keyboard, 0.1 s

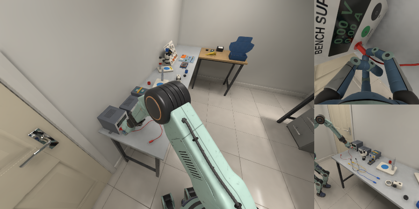R -247 686 428, -52 83 21, 77 56 -31, 14, tips 0 28 103, 8 2 144, -9 2 144. Base. Camera 1498, 0 70 71, 100 0 0

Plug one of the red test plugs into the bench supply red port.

> z5
